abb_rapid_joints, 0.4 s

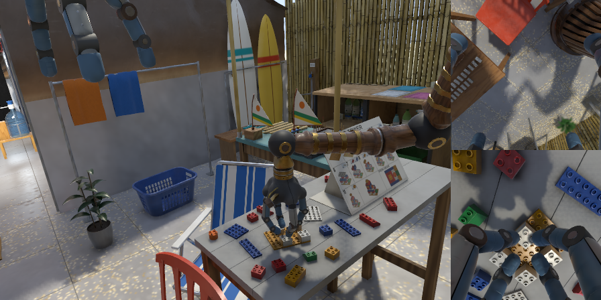R joints 54 30 -103 103 29 -95 79, 505 -68 65, 0 1 -100, 90 -44 -1, 32, tips 0 -26 179, 25 0 179, 0 25 179, -25 0 178. L joints -27 107 70 135 -116 -92 -21, 368 479 633, 0 0 -100, 0 -100 0, 195, tips 0 110 179, 110 0 179, 0 -110 179, -110 0 179. Torso joints 585. Base. Camera -65 572 642, 75 -57 -33, -63 -77 -10
T_ROB_R: MoveAbsJ [53.9,29.7,-102.6,102.8,29.3,-94.7,79.3], vmax, fine, tool0;
T_ROB_R: g_MoveTo 31.6;
T_ROB_R: Set_thumb [0.0,-26.0,178.6];
T_ROB_R: Set_index [25.3,0.1,178.8];
T_ROB_R: Set_middle [-0.2,25.2,179.1];
T_ROB_R: Set_ring [-25.3,0.3,178.4];
T_ROB_L: MoveAbsJ [-27.1,106.6,69.5,134.8,-115.8,-92.3,-21.3], vmax, fine, tool0;
T_ROB_L: g_MoveTo 195.4;
T_ROB_L: Set_thumb [0.0,109.8,178.8];
T_ROB_L: Set_index [109.9,0.0,178.8];
T_ROB_L: Set_middle [0.0,-109.9,178.8];
T_ROB_L: Set_ring [-109.8,0.0,178.8];
Set_torso [584.8];
Set_base [0.0,0.0,0.0];

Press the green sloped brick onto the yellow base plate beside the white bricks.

T_ROB_R: MoveAbsJ [53.6,29.9,-101.9,104.2,29.6,-96.3,79.6], vmax, fine, tool0;
T_ROB_R: g_MoveTo 31.9;
T_ROB_R: Set_index [25.9,0.2,178.8];
T_ROB_R: Set_middle [0.5,24.9,178.6];
T_ROB_R: Set_ring [-26.6,0.5,178.8];
Set_base [0.2,0.0,0.0];
